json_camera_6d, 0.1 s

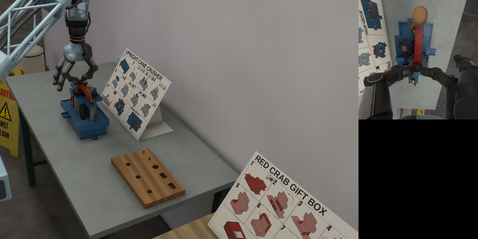R -429 -168 1629, -10 85 52, -84 21 -50, 13, tips 0 -22 159, 30 94 176, 0 15 160, -30 94 176. Base. Camera 973, 10 -85 -52
{"arm": {"position": [-0.429, -0.168, 1.629], "rotation": [0.536, 0.486, -0.690, -0.839, 0.214, -0.501], "gripper": 0.013, "thumb": [0.000, -0.022, 0.159], "index": [0.030, 0.094, 0.176], "middle": [0.000, 0.015, 0.160], "ring": [-0.030, 0.094, 0.176]}, "base": [0.000, 0.000, 0.000]}

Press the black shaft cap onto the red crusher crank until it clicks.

{"arm": {"position": [-0.429, -0.170, 1.628], "rotation": [0.536, 0.486, -0.690, -0.839, 0.215, -0.501], "gripper": 0.000, "thumb": [0.000, -0.019, 0.157], "index": [0.030, 0.094, 0.176], "middle": [0.000, 0.010, 0.158], "ring": [-0.030, 0.094, 0.176]}, "base": [0.000, 0.000, 0.000]}
